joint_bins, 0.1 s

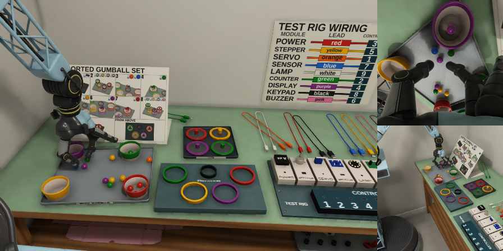R joints -34 51 -23 106 37 30 16, 676 181 58, 1 0 -100, 87 -50 1, 28, tips 0 -27 176, 30 125 157, 0 24 178, -30 123 158. Torso joints 590. Camera -47 -240 679, 84 7 -54, 9 -100 1

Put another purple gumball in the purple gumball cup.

127 130 127 128 132 127 125 48 128 128 128 128 128 128 128 128 128 128 128 128 128
